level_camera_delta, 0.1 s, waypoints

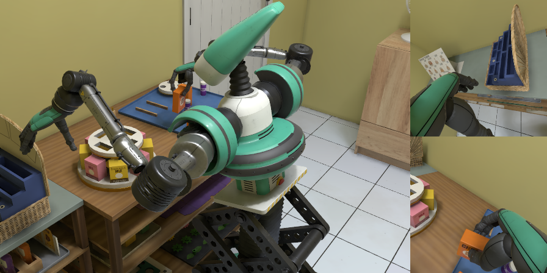R -87 799 1669, -19 95 -24, -91 -8 42, 23, tips 15 26 124, 24 65 125, 7 65 125, -10 43 56, -22 41 51. L -397 665 1039, 1 100 -1, 100 -1 -2, 96, tips 15 12 123, 21 -106 124, 4 -106 125, -13 -107 122, -28 -104 102. Base. Camera 1753, 1 52 86, 100 -2 0

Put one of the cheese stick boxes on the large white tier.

R453482412502503502485t501512497i499493498m499495498r500499500l500500500 L500500501500500501500 B500500500
